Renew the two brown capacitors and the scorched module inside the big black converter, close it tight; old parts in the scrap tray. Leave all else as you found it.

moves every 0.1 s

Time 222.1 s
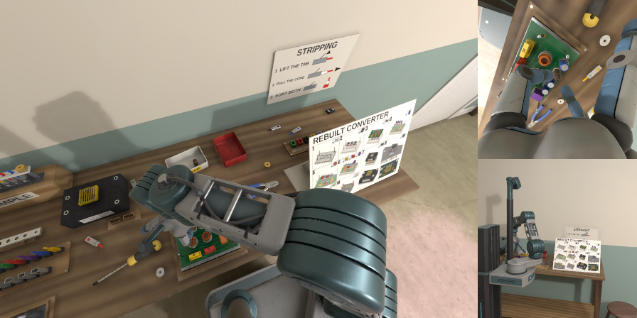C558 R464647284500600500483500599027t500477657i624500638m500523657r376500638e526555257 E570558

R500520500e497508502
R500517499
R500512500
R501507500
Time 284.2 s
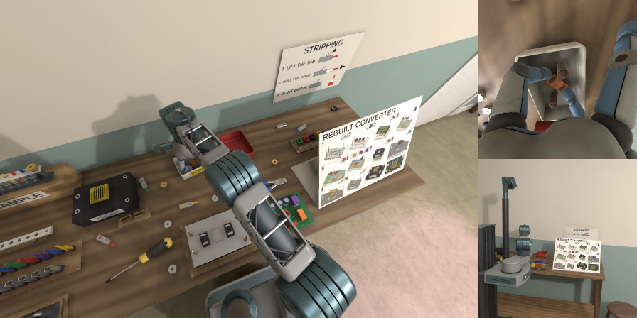C558 R454667351500600500541500591038t500472657i619500642m500528657r380500642e498591295 E570558

R500486500
R500480500
R500477500t500499500i502500499m500501500r498500499
R500478499t500498500i504500497m500502500r497500497
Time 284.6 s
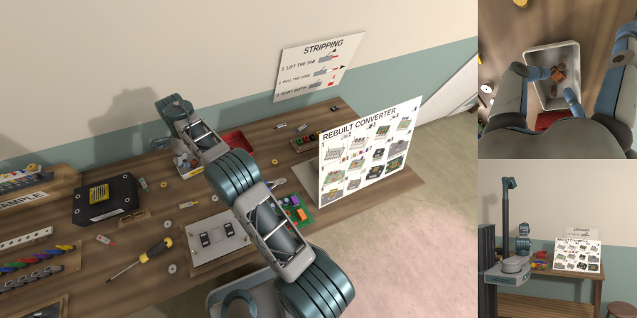C558 R454659351500600500541500591042t500470657i620500642m500530657r380500642e498589294 E570558

R501483500i504500496m500502501r496500497
R501489500i503500497r497500497
R500495500t500499501i502500498
hold
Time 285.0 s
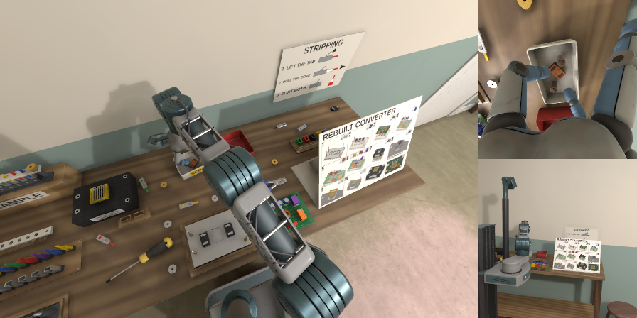C558 R454655351500600500541500591046t500468657i623500639m500532658r377500639e498587294 E570558

Ri501500499r499500499
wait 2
Rt500497501i499500501m500503501r501500501
Rt500483504i492500506m500518504r508500506
Rt500465505i481500514m500540505r519500514
Rt500453500i474500516m500550500r526500516
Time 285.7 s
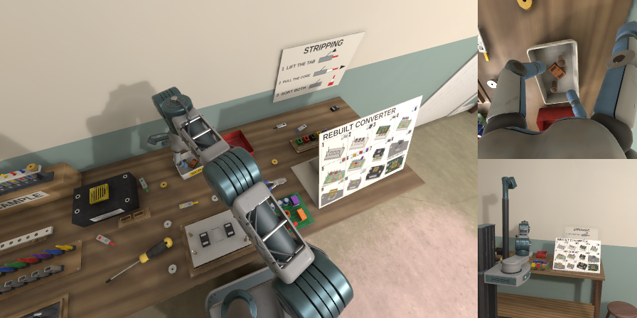C558 R454655351500600500541500591079t500450662i616500644m500548662r384500644e498587294 E570558

Rt500458496i477500513m500545496r523500513
Rt500472494
Rt500487497
Rm500505498
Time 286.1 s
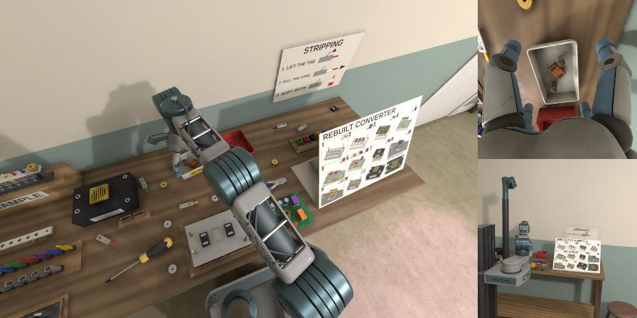C558 R454655351500600500541500591161t500409658i595500657m500590659r405500657e498587294 E570558

hold
R502498497t500512500i487500500m500489499r513500500
R504496493
R509493485t500510500i489500500m500489500r512500500
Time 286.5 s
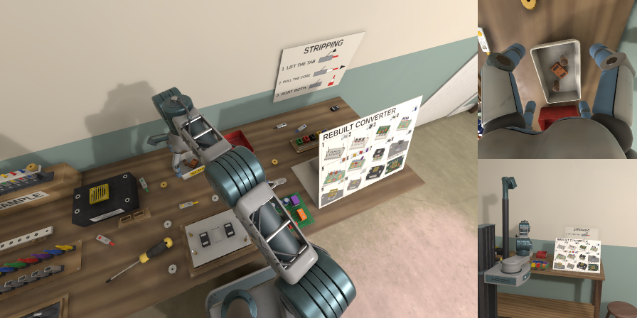C558 R455654349500600500541500591147t500417658i583500658m500583658r417500658e499585293 E570558

R515490476t500510500i489500500m500489500r511500500
R522483471500499500500t500511500i488500500m500488500r512500500
R527476471499497500500t500510500i489500500m500489500r511500500
R532469475499494500500t500510500i489500500m500489500r511500500
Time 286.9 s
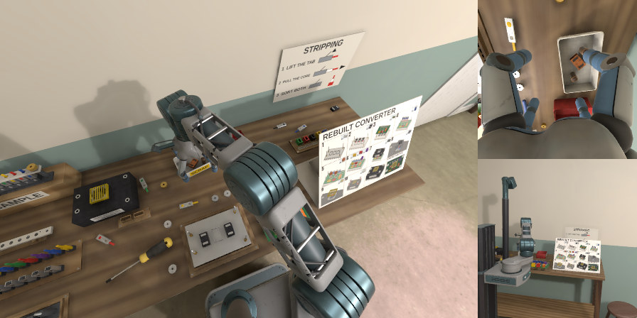C558 R464647338500600501538499592123t500429658i571500658m500571658r430500658e510572285 E570558

R537463481499490500500t500510500i489500500m500489500r511500500
R544461485499487500500t500510500i489500500m500489500r511500500
R550464487499485500500t500510500i489500500m500489500r511500500
R555470488499483500500t500511500i489500500m500488500r512500500
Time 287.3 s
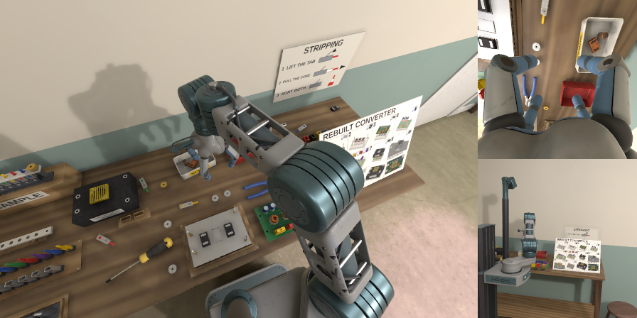C558 R483632332499600501520499598098t500442658i558500658m500558658r442500658e526560277 E570558

R558475487499482499500t500511500i488500500m500488500r512500500
R560478487499481499500t500512500i488500500m500488500r512500500
R561478487499481499500t500511500i488500500m500489500r511500500
R562478487499482500500t500504499i494500499m500494499r506500499
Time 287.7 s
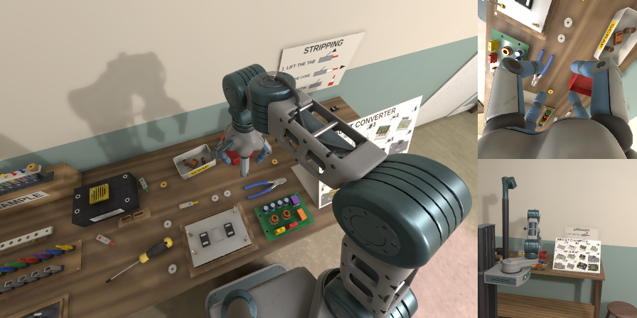C558 R507623326499600501493499600070t500456658i545500658m500545658r456500658e545552267 E570558

R561478487499482500500t500504500i495500500m500495500r504500500
R561478487499481499500t500505499i494500499m500494499r506500499
R561479487499481499500t500501500i499500500m500499500r501500500
R561479487499482499500t500501500
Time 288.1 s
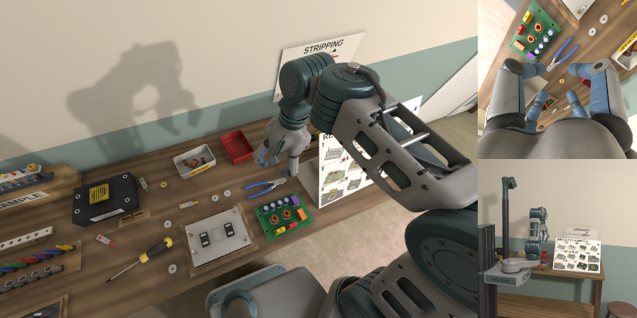C558 R529615321499600501470499595062t500459657i540500657m500540657r460500657e560548256 E570558

R561479487499482499500t500499500i501500500m500501500
R560479486499482499500
R560478487500482500500
R559479487500482500500
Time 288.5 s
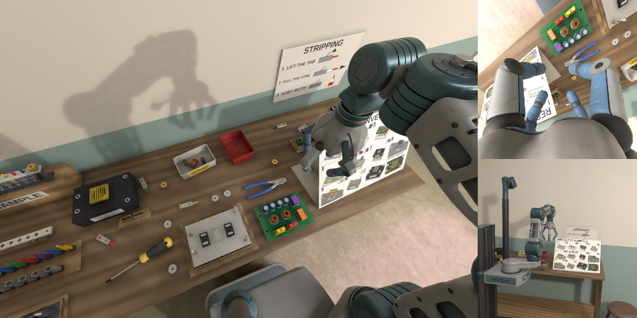C558 R557605315499600501443499582064t500458657i541500657m500541657r459500657e571546246 E570558

R556480488499483499500
R554480488499484499500
R556479488500483500500
R559478487500482501500
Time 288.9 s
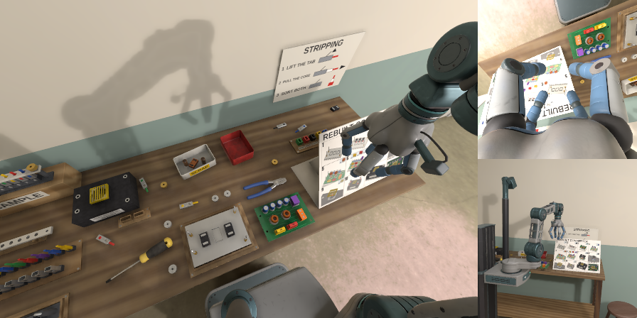C558 R581597310500600500425499566064t500458657i541500657m500541657r458500657e577546239 E570558

R560477487500482500500
R559479488499482499500
R556481488499483499500
R548484490500486499500
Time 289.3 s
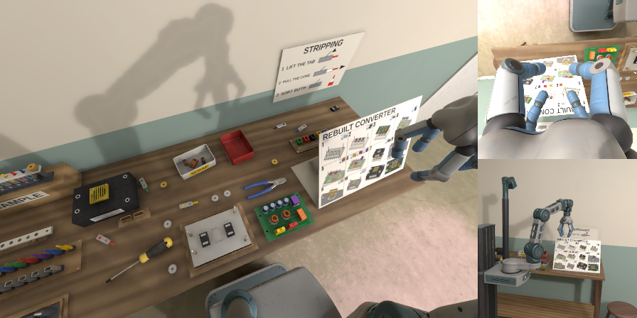C558 R601590305499600500412499547064t500458657i541500657m500541657r458500657e584547239 E570558

R535489493500490499500
R521493495500494499500
R509497498
hold
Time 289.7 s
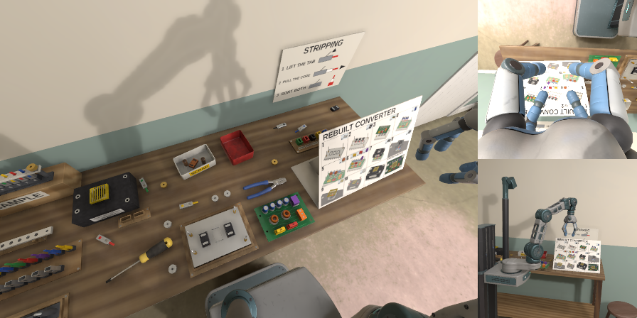C558 R612586303500600500407500538064t500458657i541500657m500541657r458500657e587548240 E570558

R500500500500500500500
R500500501
hold
hold
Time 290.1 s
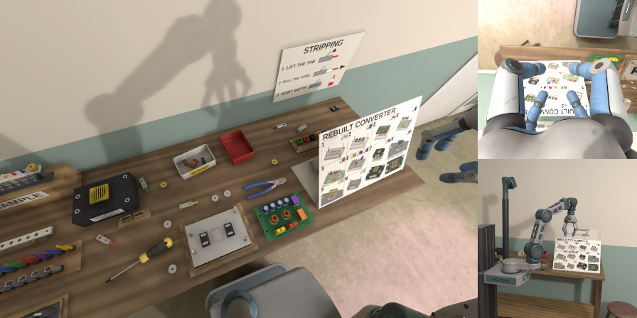C558 R612586303500600500407500537064t500458657i541500657m500541657r458500657e588548241 E570558

B502500500
B508500500
B516500501
B524500501
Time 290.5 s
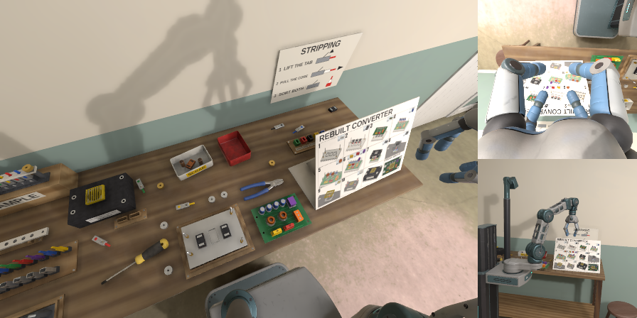C558 R612586303500600500407500537064t500458657i541500657m500541657r458500657e588548241 E570558

B531500501
B537500501
B543500502
B549500502
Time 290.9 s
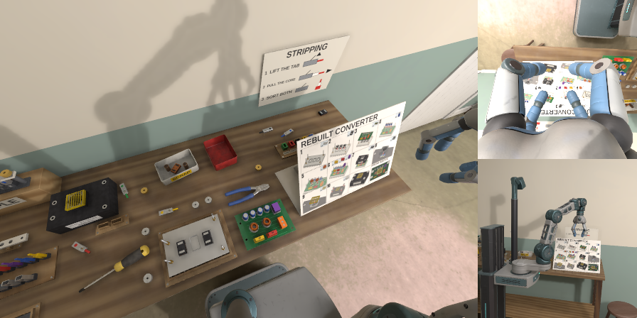C558 R612586303500600500407500538064t500458657i541500657m500541657r458500657e585548240 E570558

B555500502
B560500502
B564500502
B567500503
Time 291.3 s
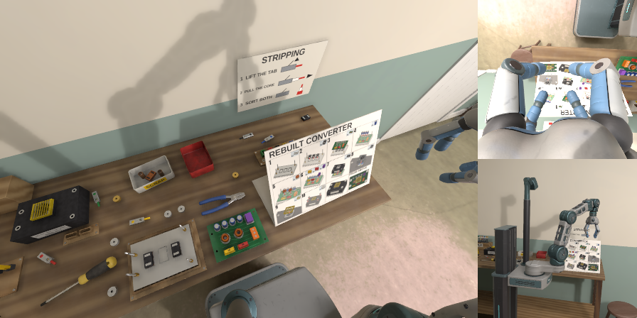C558 R612586303500600500407500538064t500458657i541500657m500541657r458500657e584548239 E570558

B569500503
B570500503
B571500503
B571500503
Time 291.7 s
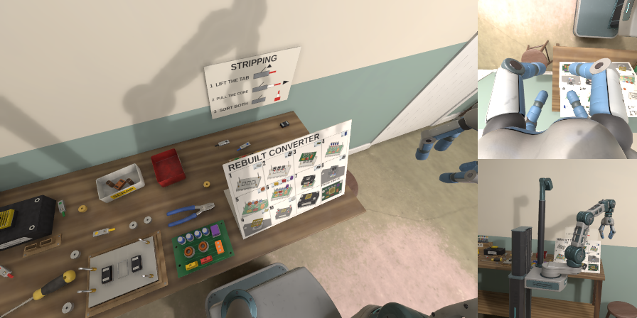C558 R612586303500600500407500538064t500458657i541500657m500541657r458500657e584548239 E570558

B570500503
B569500503
B566500503
B562500503
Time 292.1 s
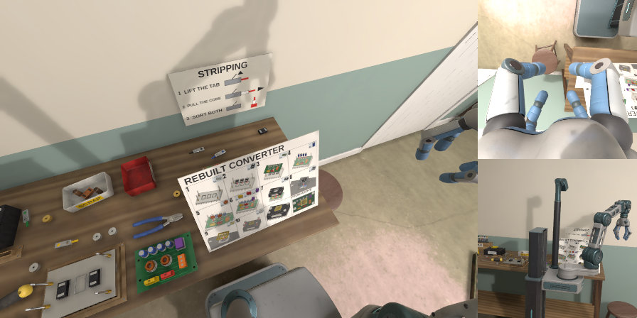C558 R612586303500600500407500537064t500458657i541500657m500541657r458500657e584548239 E570558

B558500502
B554500502
B549500502
B543500502
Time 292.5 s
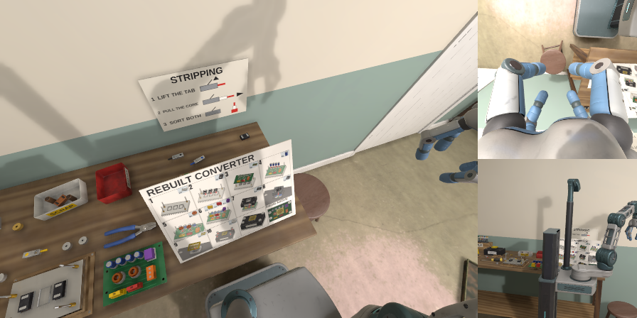C558 R612586303500600500407500537064t500458657i541500657m500541657r458500657e585548240 E570558

B536500501
B529500501
B522500500
B515500500
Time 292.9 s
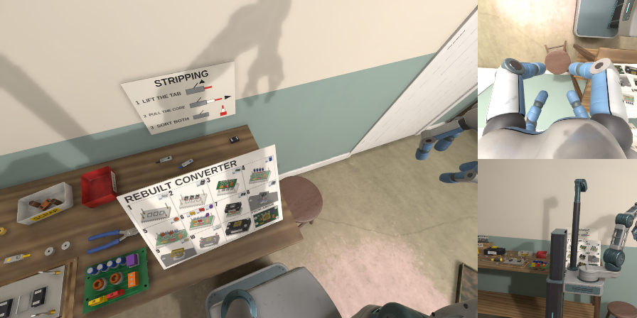C558 R612586303500600500407500537064t500458657i541500657m500541657r458500657e586548240 E570558

hold
B501500503
B500500512
B500500524
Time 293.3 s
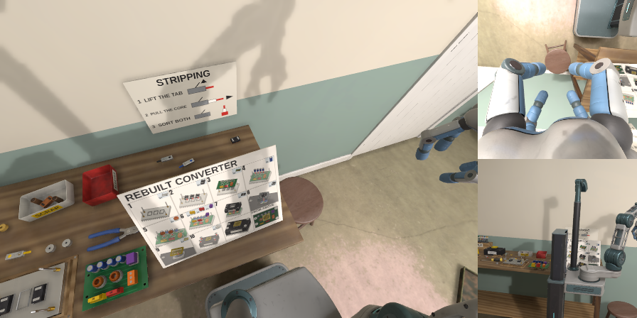C558 R612586303500600500407500538064t500458657i541500657m500541657r458500657e588548241 E570558

R500500501 B500500535
B500500545
R499500500 B500500554
B500500561
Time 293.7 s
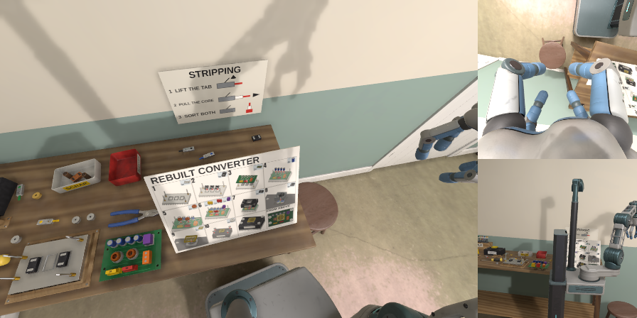C558 R612586303500600500407500537064t500458657i541500657m500541657r458500657e588548239 E570558

R499500500 B500500567
B500500573
B500500577
R499500501 B500500579
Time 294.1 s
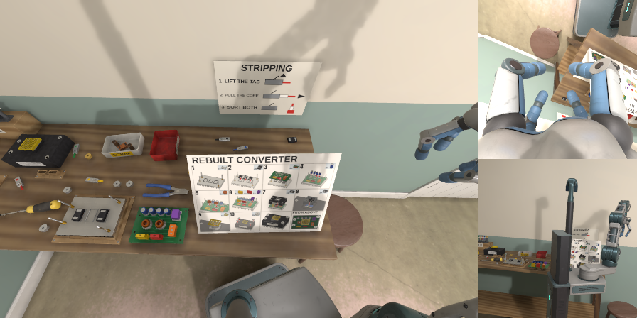C558 R611586303500600500407500537064t500458657i541500657m500541657r458500657e589548239 E570558

B500500579
B500500577
B500500574
B500500570
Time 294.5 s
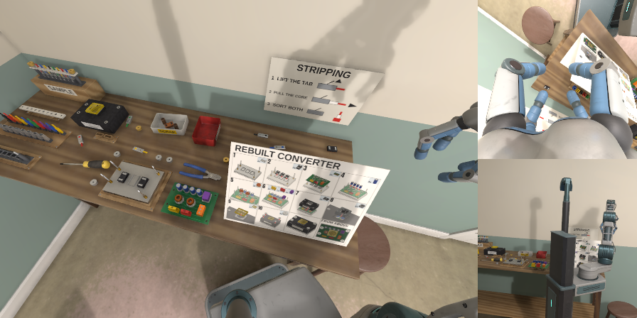C558 R611586303500600500407500537064t500458657i541500657m500541657r458500657e588548239 E570558

B500500564
B500500556
R501500499 B500500547
B500500537
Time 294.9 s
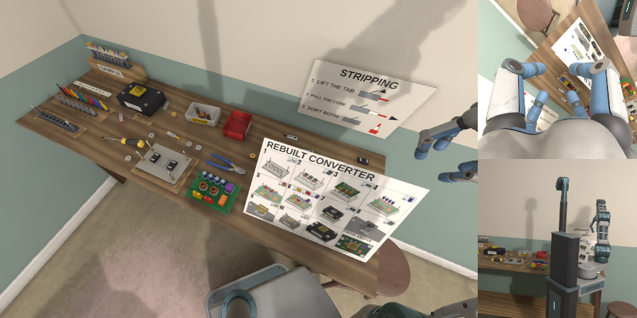C558 R612586303500600500407500537064t500458657i541500657m500541657r458500657e588548240 E570558

R501500499 B500500526
R501499499 B500500515
R502499498
R501500499
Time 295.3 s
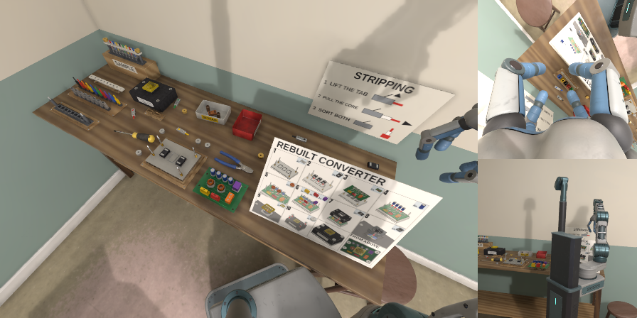C558 R612586303500600500407500538064t500458657i541500657m500541657r458500657e588548241 E570558

hold
hold
R502506504
R506514508
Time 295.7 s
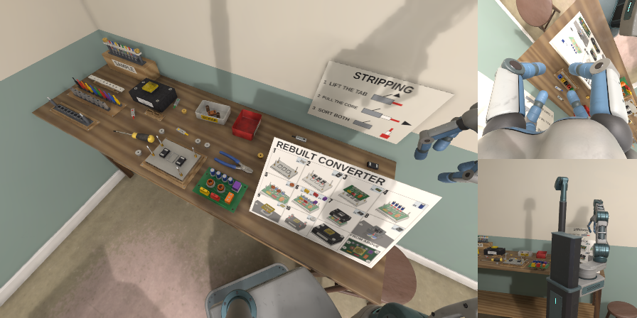C558 R612588304500600500407500537064t500458657i541500657m500541657r458500657e588548241 E570558

R511527516
R515538522
R518546528
R519550530
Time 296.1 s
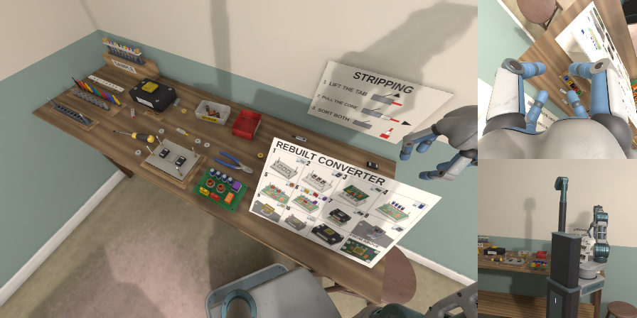C558 R619604314499600499407500538064t500458657i541500657m500541657r458500657e591551247 E570558

R519552532e508512528
R519553532
R520553532
R521553532
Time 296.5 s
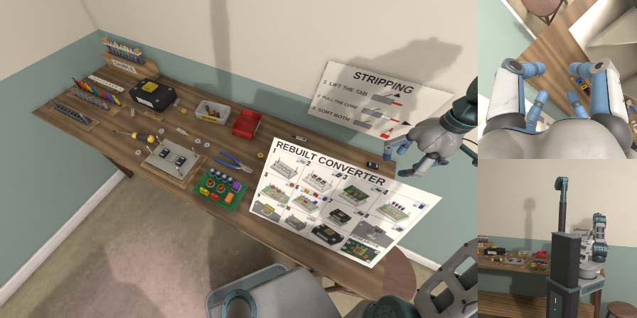C558 R627626327499600499407500538064t500458657i541500657m500541657r458500657e596558260 E570558

R521552532
R519552532
R518549530
R517543527
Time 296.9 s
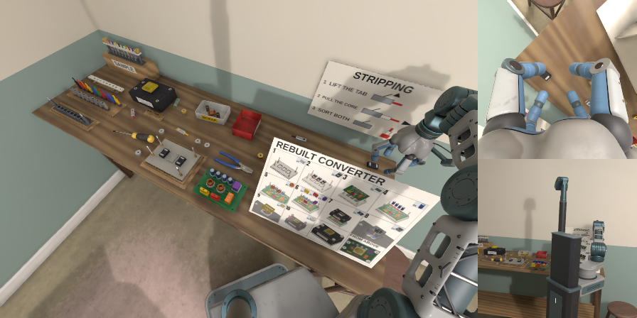C558 R635647339499600499407500538064t500458657i541500657m500541657r458500657e602571275 E570558

R512532520
R508521513
R504509507
R501503503501500499500
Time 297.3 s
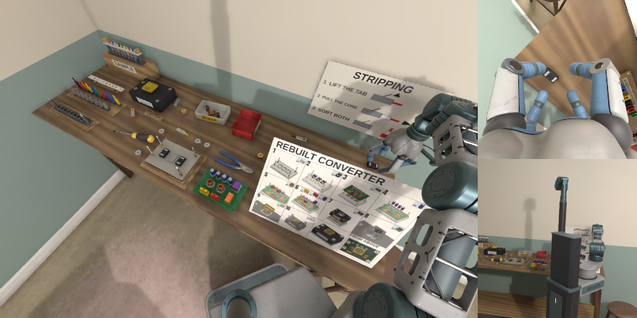C558 R638655344499600499407500537064t500458657i541500657m500541657r458500657e604580281 E570558

hold
hold
hold
hold
hold
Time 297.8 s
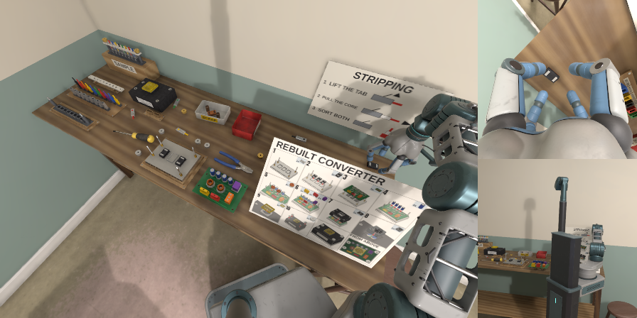C558 R638655344500600500407500538064t500458657i541500657m500541657r458500657e604580281 E570558

R500503500t500496500i504500500m500504500r496500500
R500508500
R501514501500499500500
R501519501
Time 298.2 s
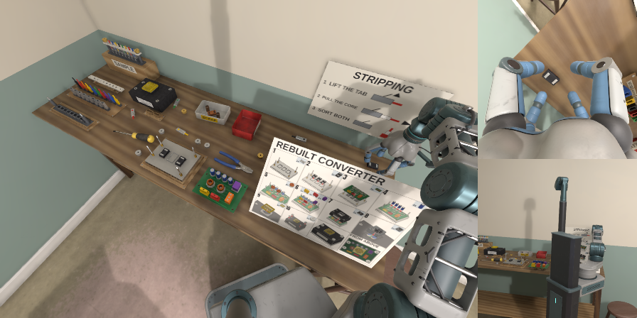C558 R638659344500600500407500537072t500455658i545500657m500545657r455500657e604581282 E570558

R501522501
R501522501
R501519500
R500515500
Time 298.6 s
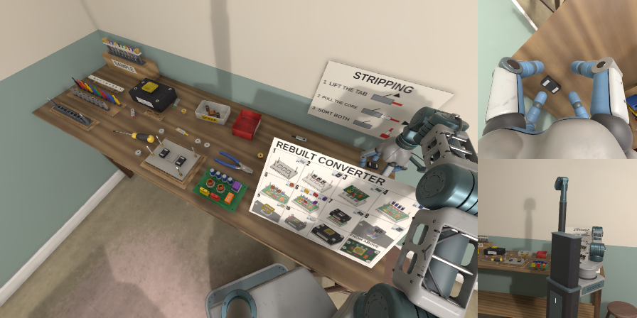C558 R638667344500600500407500537072t500454658i545500657m500545657r455500657e605584283 E570558

R500510500
R500506500
R500503498
R499502496
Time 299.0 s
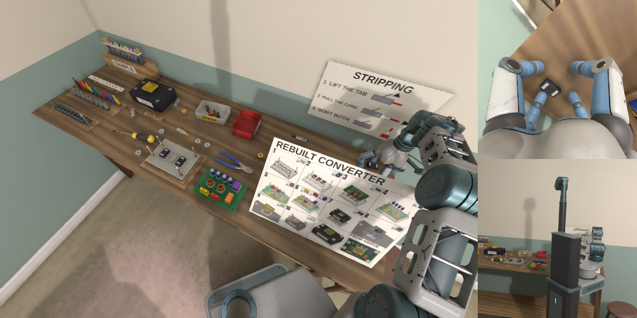C558 R638669344500600500407500537072t500455657i545500657m500545657r455500657e605585283 E570558

R498502493
R497502490
R496502488i502500500
R496502489i502500501m500501501
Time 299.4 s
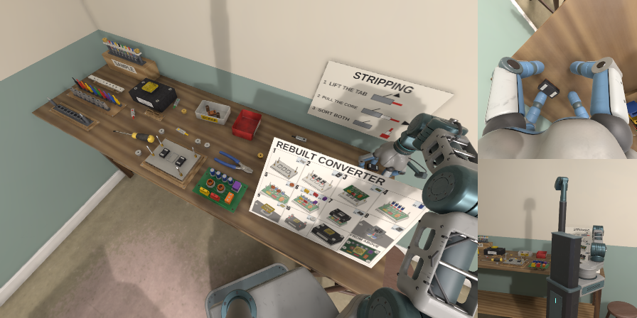C558 R637669341500600500407500537071t500455657i544500657m500545657r454500657e605582280 E570558

R497502491
R498502494i502500501
R500502499m500501500
R501502504i503500500
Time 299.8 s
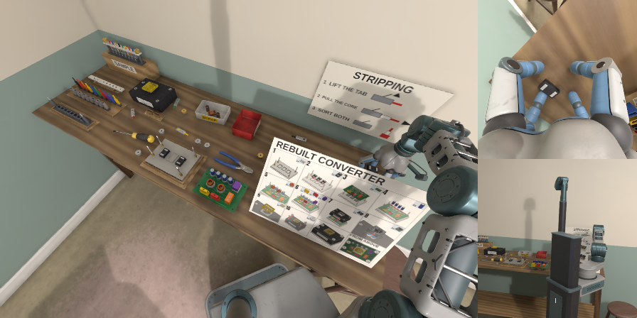C558 R637669340500600500407500537072t500455657i545500658m500545658r455500657e605580279 E570558

R503502509m500502500
R505502512i501500500
R505502511
R503502508i499500500
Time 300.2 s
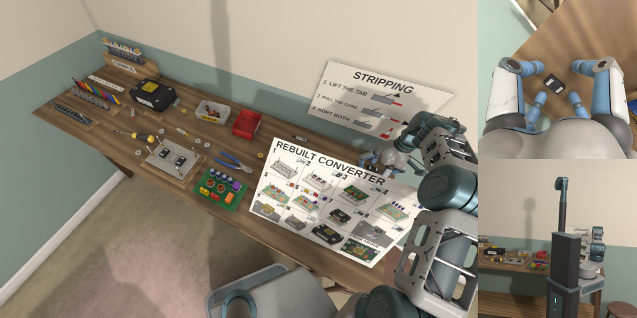C558 R638669343500600500407500537073t500455657i547500657m500546657r455500657e605584282 E570558

R501502505
R501502502i498500500
Rm500500501
hold
Ri498500500
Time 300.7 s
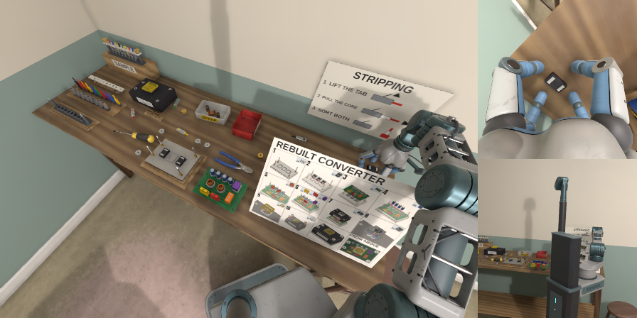C558 R638669344500600500407500536073t500455657i546500658m500546658r455500657e605585283 E570558

Rt500512500i488500500m500488500r511500500
Ri488500500
Rt500512500i488500500m500487499r512500500
Rt500512500i488500500m500486499r512500500
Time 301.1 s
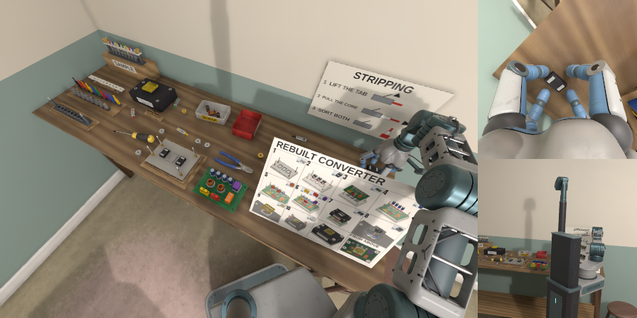C558 R638669344500600500407500537050t500467658i534500658m500536658r466500657e605585283 E570558

Rt500505500i489500500m500487500r511500500
R500502500t500505500i495500500m500495500r505500500
Rt500504500i495500500m500499500r504500500
Rt500506498i495500498m500495498r505500498
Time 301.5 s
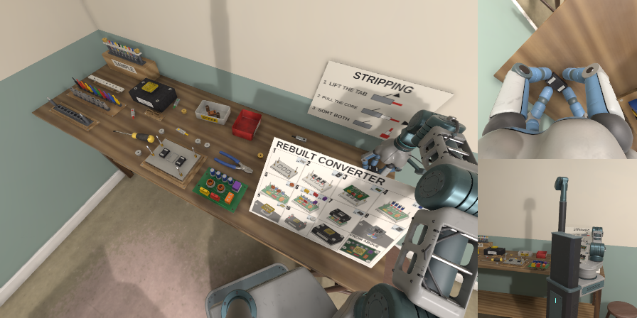C558 R639669344500600500407500537038t500472658i527500658m500529658r474500657e605585283 E570558

Rt500509496i488500495m500487495r512500495
Rt500512494i484500492m500480491r516500492
R500502500t500511495r513500494
Ri493500496m500482492r511500494
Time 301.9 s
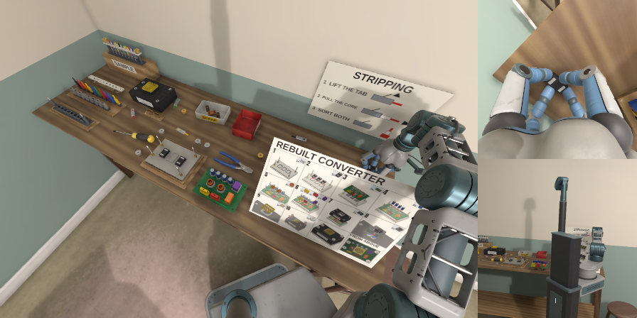C558 R638669344500600500407500537035t500474657i517500654m500528657r479500655e605585283 E570558

hold
hold
R500498500
R500494500
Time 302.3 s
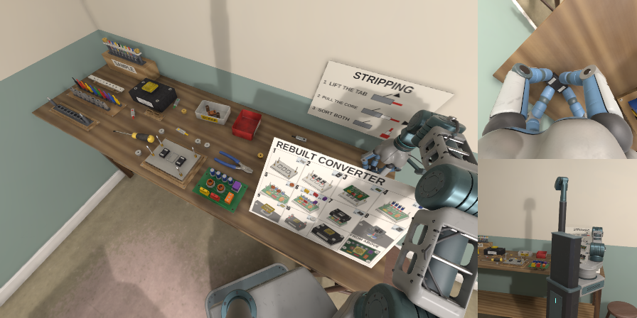C558 R638669344500600500407500537035t500474657i518500654m500528657r479500655e605585283 E570558

R500487500
R500481500
R500478500
R500479500
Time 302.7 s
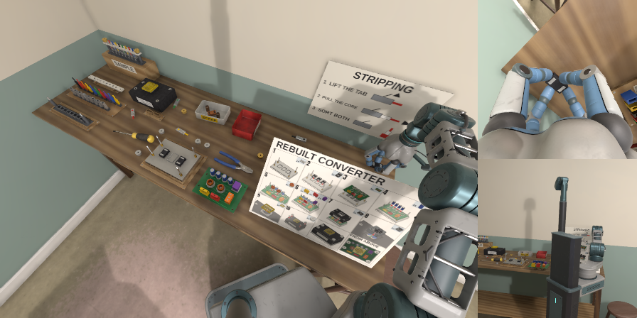C558 R638661344500600500407500537035t500474657i518500654m500528657r479500655e604583282 E570558

R500483500
R500489500r510501495
hold
hold
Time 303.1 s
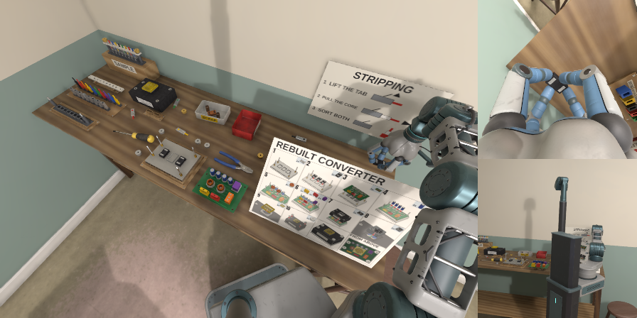C558 R638657344500600500407500537035t500474657i518500654m500528657r479500655e604581282 E570558

hold
R498494499
R495486497500501500500
R490473495500503500500
R485462493500505500500
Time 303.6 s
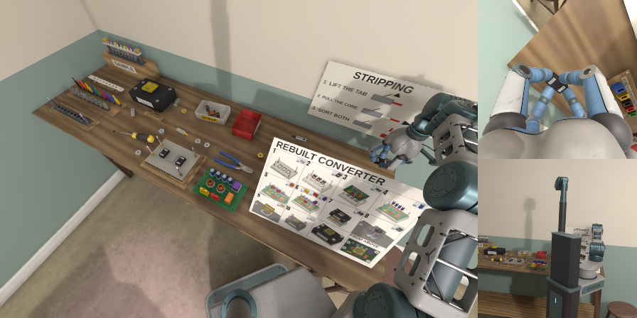C558 R636652343500600500408500538035t500474657i518500654m500528657r479500655e602577280 E570558

R480453491500507500500
R476449489500508500500
R470450487499509500500
R464455484499510501500i494501497r510501496
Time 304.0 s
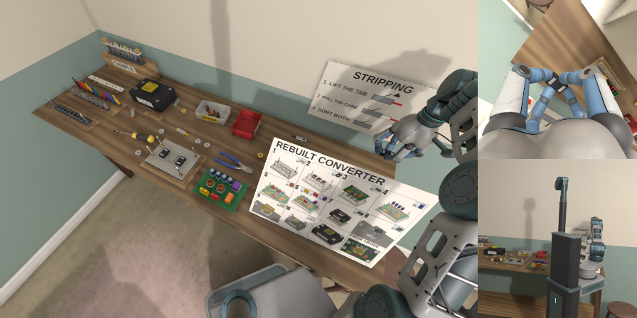C558 R628634340501600501412500547035t500474657i518500654m500528657r479500655e596566273 E570558

R457461482499511501500
R454465479499512501500
R451467479500513500500
R450468479500513500500i494501497m499481492r510501496
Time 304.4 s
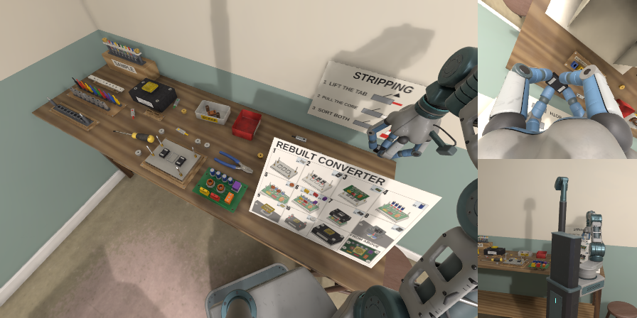C558 R608617331501600501422500563035t500474657i518500654m500528657r479500655e586554262 E570558

R450469478499513501500i494501496r510501495
R451469478499513501500i494501497r510501495
R453469479499512501500i494501497r510501495
R454470480499512501500i494501497r510501495
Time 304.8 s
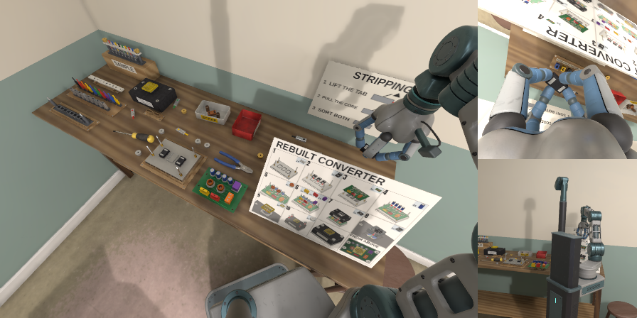C558 R588604322500600501435499576035t500474657i518500654m500528657r479500655e577548251 E570558

R454469481499512500500i494501497r510501495
R452468480499513500500i494501497m499481491r510502495
R451468479499513500500i494501497m499481491r510502495
R450469478499513501500i494502497m499481491r510502495
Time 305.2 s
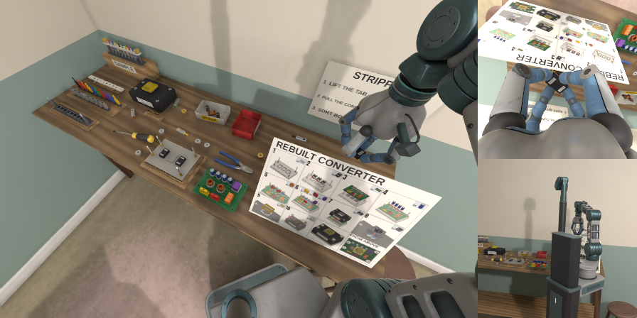C558 R569591314501600501450500587035t500474657i518500654m500528657r479500655e570545244 E570558

R454471480499512501500i494502497m499482492r510502495
R459474482499511501500i494502497m499482492r510502495
R468480487499508500500i494502497r510502495
R478486492499505500500i494502497r510502495
